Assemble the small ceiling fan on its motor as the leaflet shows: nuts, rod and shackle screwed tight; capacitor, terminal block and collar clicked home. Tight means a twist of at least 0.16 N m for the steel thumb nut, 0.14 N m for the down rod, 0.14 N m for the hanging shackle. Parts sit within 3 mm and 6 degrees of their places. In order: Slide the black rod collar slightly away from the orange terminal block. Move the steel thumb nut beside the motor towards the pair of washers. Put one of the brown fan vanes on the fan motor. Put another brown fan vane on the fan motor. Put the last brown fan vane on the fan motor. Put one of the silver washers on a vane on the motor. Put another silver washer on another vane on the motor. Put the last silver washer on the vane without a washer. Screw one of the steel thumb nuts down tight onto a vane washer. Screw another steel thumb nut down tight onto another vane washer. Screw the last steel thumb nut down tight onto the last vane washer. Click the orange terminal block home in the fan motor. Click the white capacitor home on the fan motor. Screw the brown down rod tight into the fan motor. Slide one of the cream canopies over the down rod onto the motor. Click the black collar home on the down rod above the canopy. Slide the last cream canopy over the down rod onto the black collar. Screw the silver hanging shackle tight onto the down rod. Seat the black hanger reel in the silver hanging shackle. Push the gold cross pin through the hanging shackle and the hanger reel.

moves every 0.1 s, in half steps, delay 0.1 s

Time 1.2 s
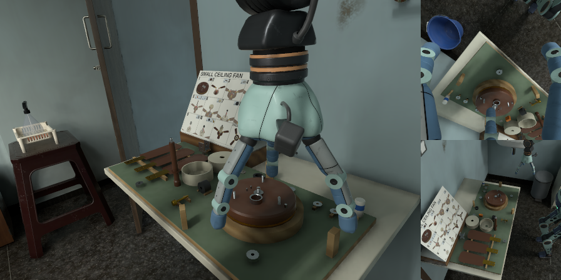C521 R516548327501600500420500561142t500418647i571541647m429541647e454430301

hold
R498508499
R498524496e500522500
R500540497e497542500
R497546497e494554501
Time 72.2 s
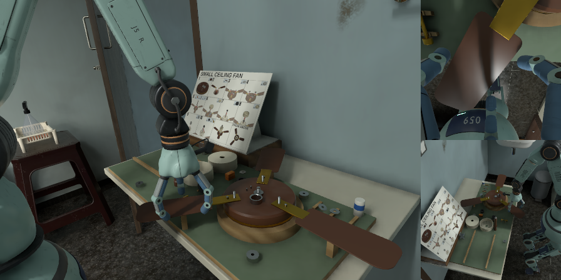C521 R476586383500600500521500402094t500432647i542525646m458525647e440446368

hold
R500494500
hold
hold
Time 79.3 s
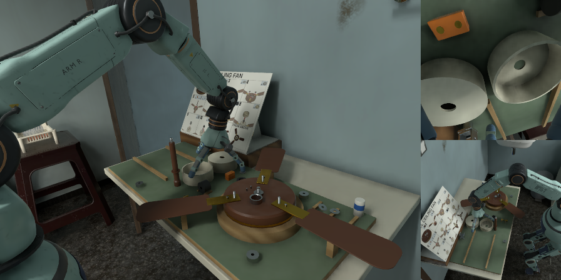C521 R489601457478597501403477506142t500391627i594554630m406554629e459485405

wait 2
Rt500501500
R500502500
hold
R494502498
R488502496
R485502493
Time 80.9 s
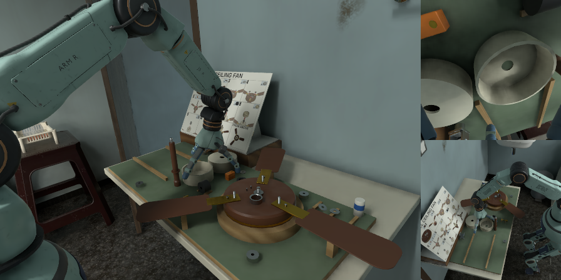C521 R485599455478598501403478506142t500390627i594554630m406554629e457481404

R497482500498500486500
R497480500498500480500
R497478500498500478500
R497468500499500479500
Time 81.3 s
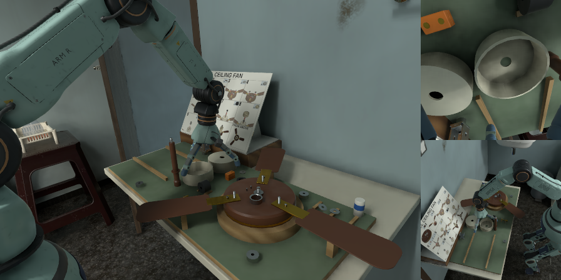C521 R485595455491600500401491506142t500391627i594554630m406554629e452475403

R500464500499500482500
R500478500499500489500
R500494500
hold
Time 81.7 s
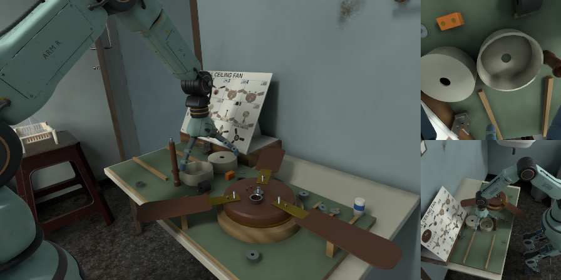C521 R485590455500600500400500506142t500391627i594554630m406554629e448470401

hold
R518500507
R534500512
R527502509
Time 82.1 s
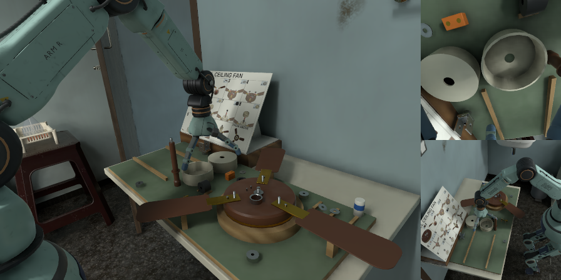C521 R488590456500600500400500506142t500391627i594554630m406554629e450472402

R507502503
hold
hold
R502506501501500511500
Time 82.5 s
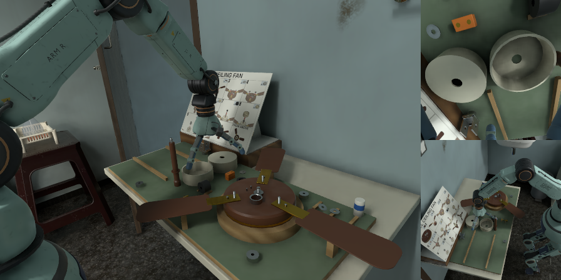C521 R489590457500600500400500506142t500391627i594554630m406554629e450473402

R502514501501500524500
R503520500503500528500
R503524500503500525500
R503530500502500517500
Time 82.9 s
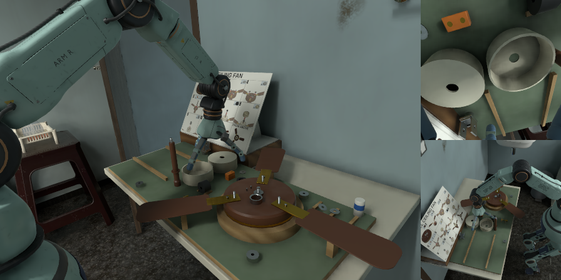C521 R489594457482598501402482506142t500391627i594554630m406554629e457480403

R502534501501500511500
R500522500
hold
hold
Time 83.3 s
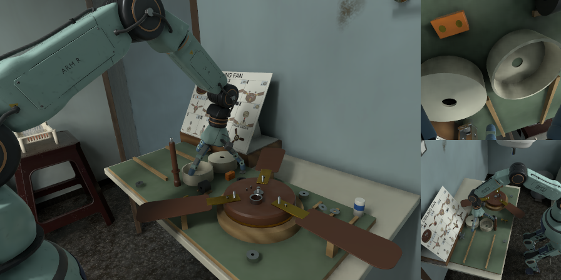C521 R489599457477597501403477506142t500391627i594554630m406554629e459484404

hold
hold
R502504501
R500506500
R500508500
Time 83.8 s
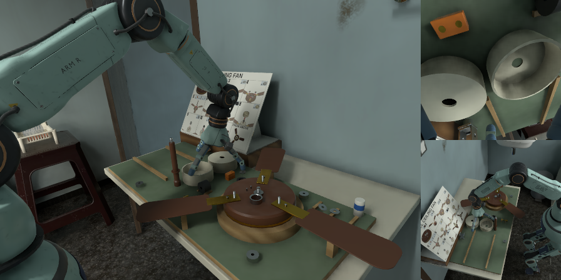C521 R489599457477597501403477506142t500391627i594554630m406554629e459484404

R500506500
R500506500
R500504500
R500504500
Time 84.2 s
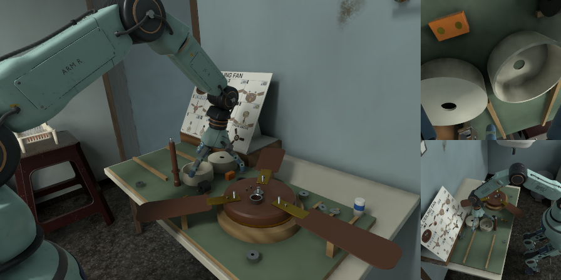C521 R489601457477597501403477506142t500390627i594554630m406554629e460485405

R500504500
R500500500t500501500
hold
hold
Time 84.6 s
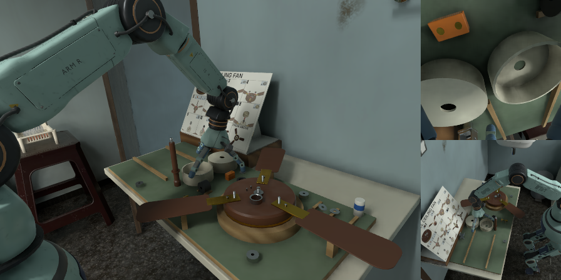C521 R489601457478597501403478506142t500391627i594554630m406554629e459485405

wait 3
R500502500
R498502499
R494502498
R490502497t500499500
R485502493
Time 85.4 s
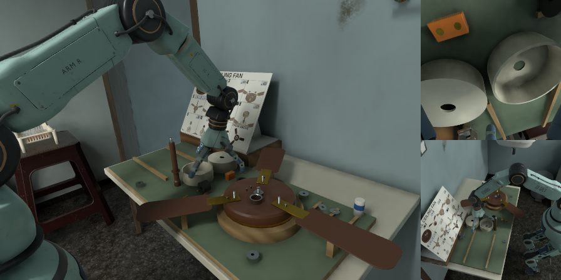C521 R489601456478597501403478506142t500391627i594554630m406554629e459484405

R483502492
R485502493
R485502496
hold
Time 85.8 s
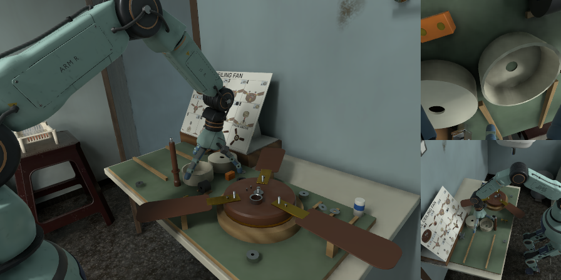C521 R485601455478598501403478506142t500390627i594554630m406554629e457482404

R497500500t500501501
R500492500t500502501
R500484500500500500500
R498482499501500493500t500501500
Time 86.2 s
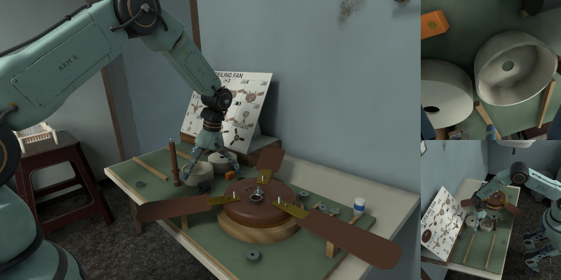C521 R485599455478598501403478506142t500391627i594554630m406554629e457481404

R497484500498500486500
R497480500498500480500
R497476500498500478500t500499500
R499468502499500479500
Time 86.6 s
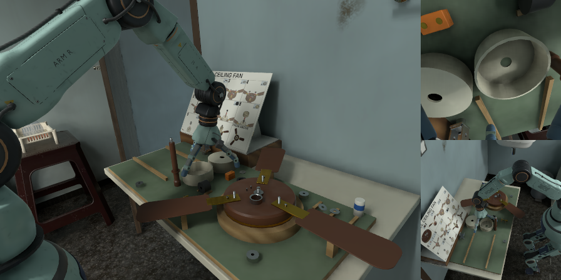C521 R485595455491600501401491506142t500391627i594554630m406554629e452475402

R500466500499500482500
R500478500499500489500
hold
hold
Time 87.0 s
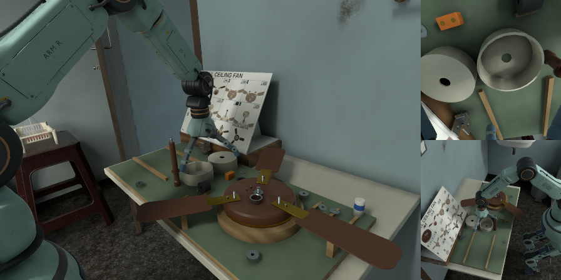C521 R485590455500600500400500507142t500391627i594554630m406554629e448470401

hold
R518498484500476500500
R534498471500458500500
R526500480500470500500
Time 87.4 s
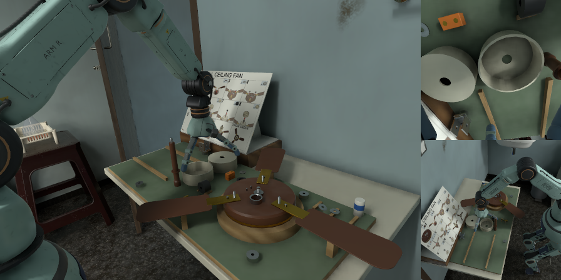C521 R487590453500600500400500495142t500391627i594554630m406554629e450470400

R511502493500488500500
hold
hold
R500506500498500512500
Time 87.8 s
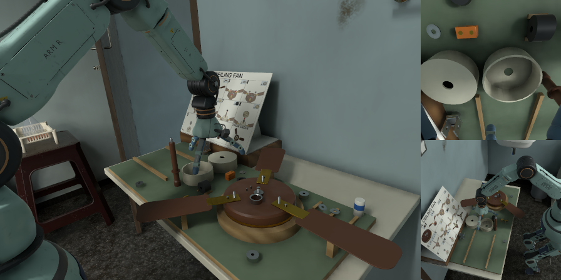C521 R490590451500600500401500485142t500391627i594554630m406554629e450470399

R500514500496500525500
R502520501496500527500
R504524501498500524500
R503530500499500517500
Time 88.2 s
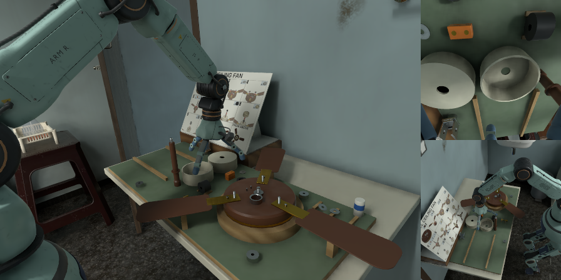C521 R489593451484599498402484485142t500391627i594554630m406554629e457478401

R501534498498502509500
R500522500499500504500
hold
R500500500
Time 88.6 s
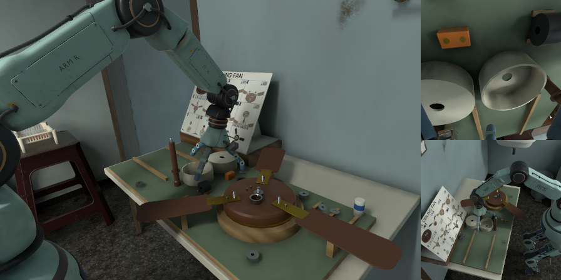C521 R490599451477597497404477486142t500391627i594554630m406554629e459482403

hold
hold
R500502500
R500506500
R500508500
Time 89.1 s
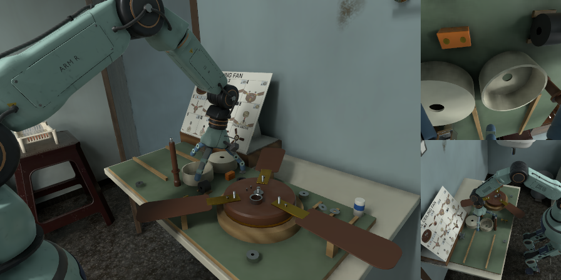C521 R489599451477597497404477486142t500391627i594554630m406554629e459483403

R500506500
R500506500
R500506500
R500504500
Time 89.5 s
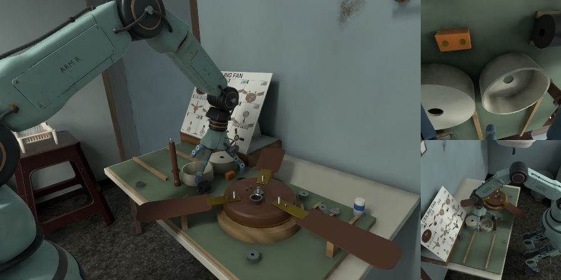C521 R490601451478597497404477486142t500391627i594554630m406554629e460483403

R500500500
hold
hold
Rt500501499
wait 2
Rt500499499
R499502502t500498499
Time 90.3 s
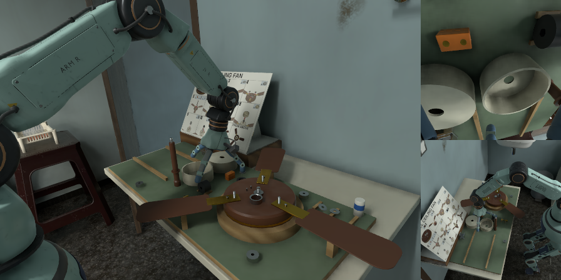C521 R490601451478597497404478486142t500393628i594554630m406554629e460483403

R497504500500502500500
R494502498t500498499
R489502494t500498499
R485500493
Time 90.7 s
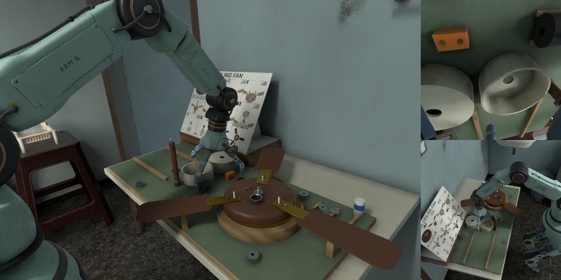C521 R488601450478598497403478486142t500391627i594554630m406554629e459482403

R482500493499500502500
R484500495
R488502496
R493502497
